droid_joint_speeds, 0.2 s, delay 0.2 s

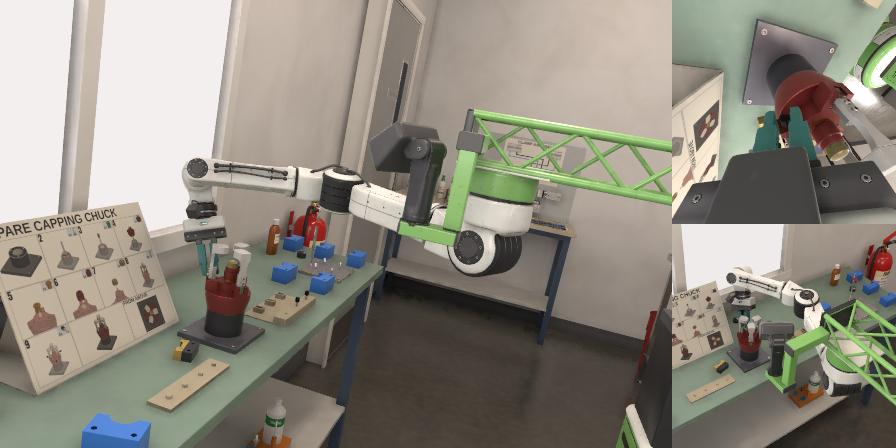R joints 27 94 -95 56 117 -103 94, 926 -21 142, -38 18 -91, -84 -48 26, 15. Torso joints 402. Base. Camera 296 1124 564, 28 -94 -20, -93 -32 17

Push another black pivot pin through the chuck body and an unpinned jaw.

[0.72, 0.00, 0.24, 0.66, -0.02, 0.55, -1.01, 0.75, -0.011, 0.000, 0.000, 0.00]
